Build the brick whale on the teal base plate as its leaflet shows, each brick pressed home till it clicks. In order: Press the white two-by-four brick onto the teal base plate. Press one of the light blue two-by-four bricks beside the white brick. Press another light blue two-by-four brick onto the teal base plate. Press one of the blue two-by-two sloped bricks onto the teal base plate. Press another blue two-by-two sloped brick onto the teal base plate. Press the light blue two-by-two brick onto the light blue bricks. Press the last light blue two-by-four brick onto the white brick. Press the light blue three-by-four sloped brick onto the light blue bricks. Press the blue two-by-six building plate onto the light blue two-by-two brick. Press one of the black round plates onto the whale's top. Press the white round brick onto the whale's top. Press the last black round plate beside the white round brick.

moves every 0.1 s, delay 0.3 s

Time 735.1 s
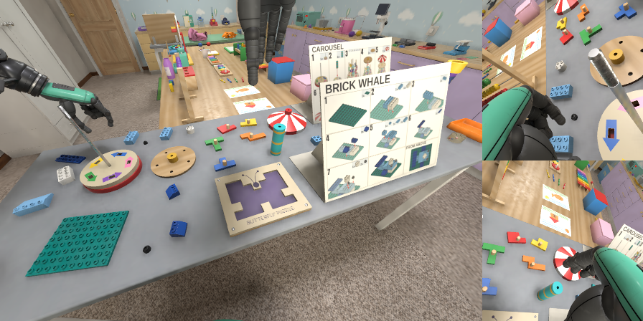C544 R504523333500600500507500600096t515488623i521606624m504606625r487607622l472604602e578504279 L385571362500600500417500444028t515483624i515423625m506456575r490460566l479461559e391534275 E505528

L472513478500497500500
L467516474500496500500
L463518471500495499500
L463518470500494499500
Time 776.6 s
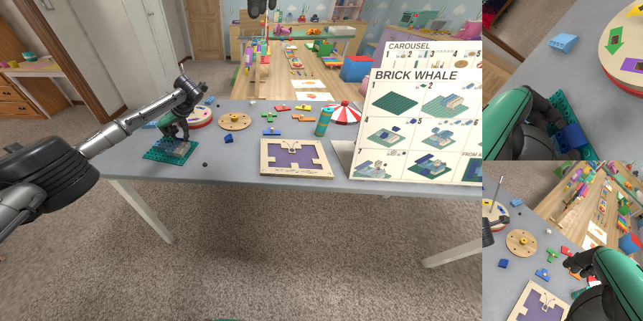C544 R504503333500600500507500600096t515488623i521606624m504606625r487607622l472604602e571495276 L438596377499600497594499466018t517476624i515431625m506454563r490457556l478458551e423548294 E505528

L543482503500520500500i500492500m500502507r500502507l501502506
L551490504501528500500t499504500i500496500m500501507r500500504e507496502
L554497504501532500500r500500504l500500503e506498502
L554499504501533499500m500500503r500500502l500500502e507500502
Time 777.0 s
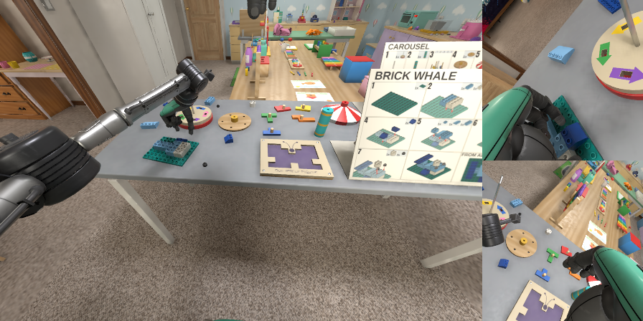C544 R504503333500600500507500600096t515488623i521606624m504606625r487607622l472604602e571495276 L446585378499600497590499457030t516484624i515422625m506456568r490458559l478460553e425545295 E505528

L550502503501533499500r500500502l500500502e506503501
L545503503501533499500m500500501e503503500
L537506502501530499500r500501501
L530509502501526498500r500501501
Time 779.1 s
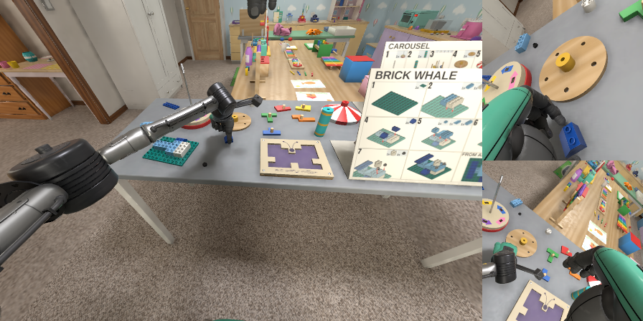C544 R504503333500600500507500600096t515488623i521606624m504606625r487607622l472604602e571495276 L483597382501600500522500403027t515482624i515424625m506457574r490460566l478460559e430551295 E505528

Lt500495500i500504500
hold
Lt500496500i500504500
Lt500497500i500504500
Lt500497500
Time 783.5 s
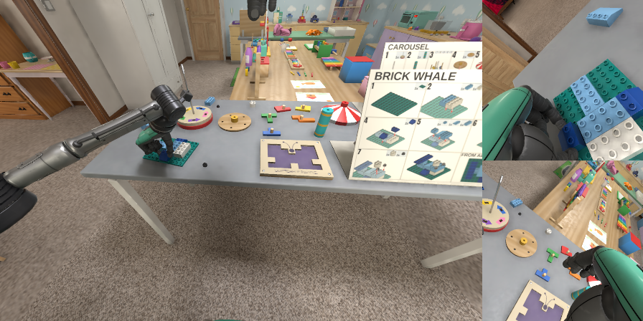C544 R504503334500600500507500600096t515488623i521606624m504606625r487607622l472604602e571495276 L432594355500600500596500472014t515473624i515433625m506455563r490457556l478458551e402551282 E505528

hold
hold
L500502500
L500505500
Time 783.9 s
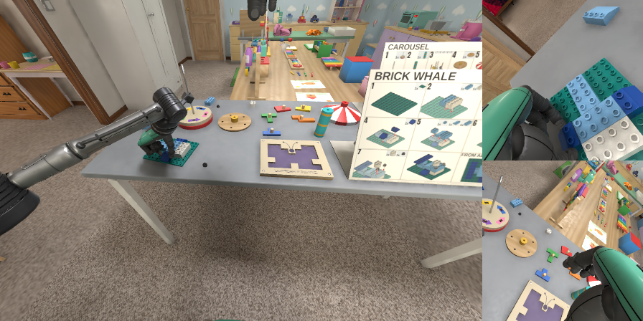C544 R504503334500600500507500600096t515488623i521606624m504606625r487607622l472604602e571495276 L432595355500600500596500471014t515473624i515432625m506455563r490457556l478458551e402552282 E505528

L500509500
L500511500
L500512500
L500511500
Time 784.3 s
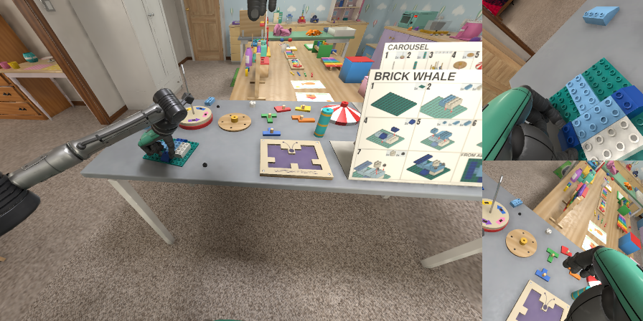C543 R504503334500600500507500600096t515488623i521606624m504606625r487607622l472604602e571495277 L432595356500600501596500471014t515472624i515432625m506455563r490457556l478458551e402552283 E505528

hold
L500512500
hold
hold
L500502501499500500500t502484496i503516496
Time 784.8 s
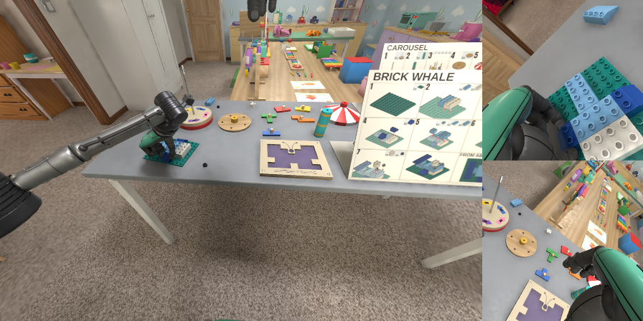C543 R504503334500600500507500600096t515488623i521606624m504606625r487607622l472604602e571495277 L432597356500600502596500471014t515472624i515432625m506455563r490457556l478458551e402553283 E505528

L500502500t500501500i500501500
L500502500i500499500
L500499499t500501500i500498500
L500490500t500501500i500498500
L500481500t500502500i500498500
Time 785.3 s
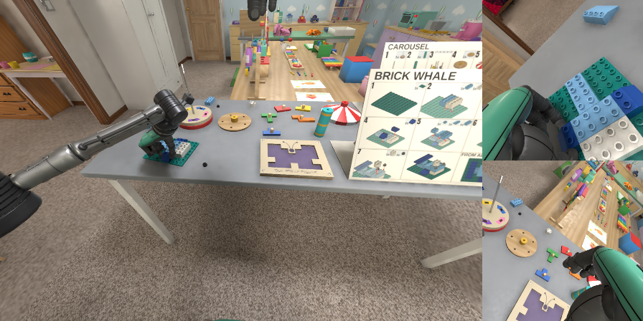C544 R504503334500600500507500600096t515488623i521606624m504606625r487607622l472604602e571495276 L432596355500600501596500472016t515474624i515431625m506455563r490457556l478458551e402553282 E505528

L501479500500502500500t500509500i500493500m500501504r500502504l500500502
L502482501500504500500t500508500i500494500m500502507l500501503
L502485502500508500500i500497500m500502507r500502507l501503504
L503486503500513500500m500501507l501502505
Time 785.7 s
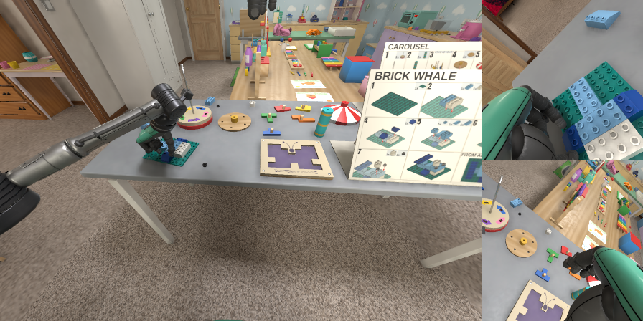C544 R504503334500600500507500600096t515488623i521606624m504606625r487607622l472604602e571495276 L432592355500600501596500471019t514476624i515428625m506455563r490457556l478458551e402552283 E505528

L504487503500516501500l500500503
L504487504499516501500r500500502l500500503
L505488504499513500500r500500502
L506489504500509499500m500500501r500500502
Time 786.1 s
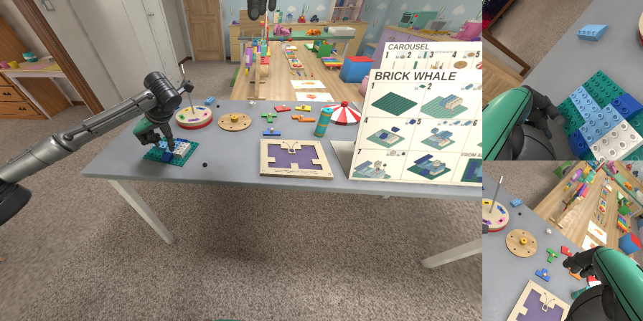C544 R504503334500600500507500600096t515488623i521606624m504606625r487607622l472604602e571495276 L433585356500600501591500458027t514483624i515424625m506457572r490459563l479461556e401549282 E505528

L504493503500505500500r500500502l500500501
hold
hold
hold
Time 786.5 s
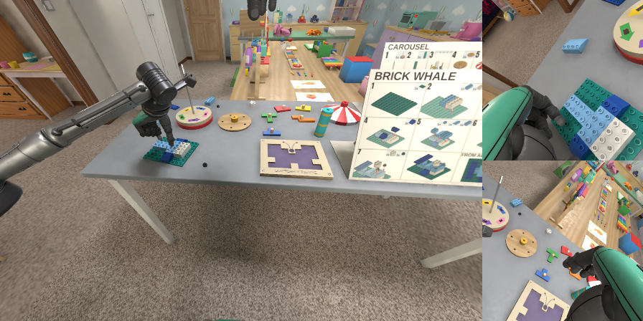C544 R504503334500600500507500600096t515488623i521606624m504606625r487607622l472604602e571495276 L435581358500600500583500444028t514483624i515424625m506457574r490459565l478461558e399547282 E505528

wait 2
B502500498
B506500493
B511500487
L501501501500500500500 B515499482
B519499478
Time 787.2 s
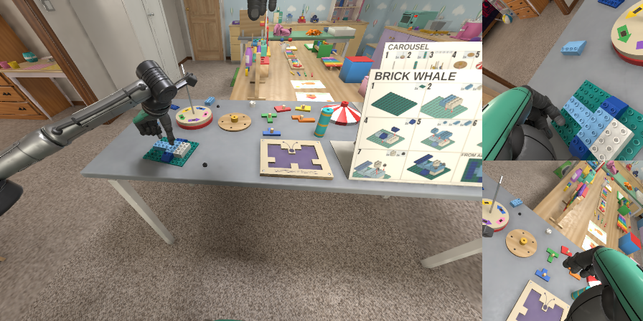C544 R504503334500600500507500600096t515488623i521606624m504606625r487607622l472604602e571495277 L435580358500600500582500443028t514483624i515424625m506457574r490459566l478461559e400547282 E505528

B523499473
B527499469
B530499465
B532499462
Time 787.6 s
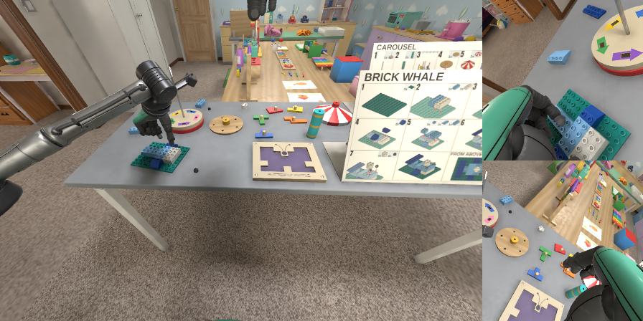C544 R504503334500600500507500600096t515488623i521606624m504606625r487607622l472604602e571495277 L436581358500600500582500443028t514483624i515424625m506457574r490459566l478461559e400547282 E505528

B535498459
B537498457
B538498455
B538498455
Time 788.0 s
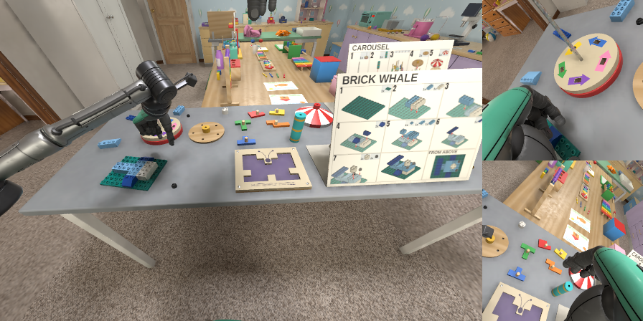C544 R504503334500600500507500600096t515488623i521606624m504606625r487607622l472604602e571495276 L436581358500600500582500443028t514483624i515424625m506457574r490459566l478461559e400547282 E505528

B539497455
B539498455
B538498456
B536498458
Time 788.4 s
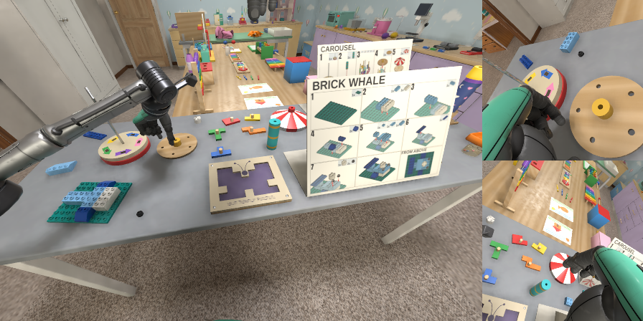C544 R504503334500600500507500600096t515488623i521606624m504606625r487607622l472604602e571495276 L436581358500600500582500443028t514483624i515424625m506457574r490459566l478461559e400547282 E505528

B533498460
B531498463
B528499467
B525499471
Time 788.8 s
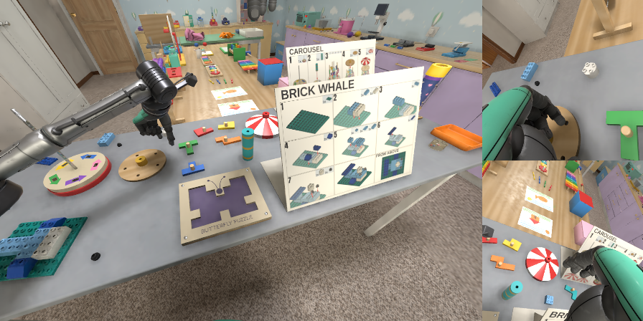C544 R504503334500600500507500600096t515488623i521606624m504606625r487607622l472604602e571495276 L436581358500600500582500443028t514483624i515424625m506457574r490459566l478461559e400547282 E505528

B521499475
B517499480
B513500485
B509500490
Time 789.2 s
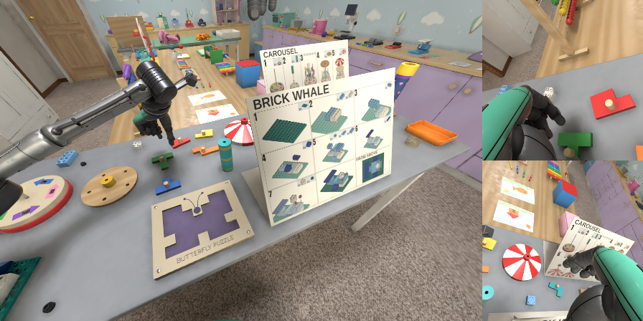C544 R504503334500600500507500600096t515488623i521606624m504606625r487607622l472604602e571495276 L436581358500600500582500443028t514483624i515424625m506457574r490459566l478461559e399547282 E505528

hold
hold
hold
hold
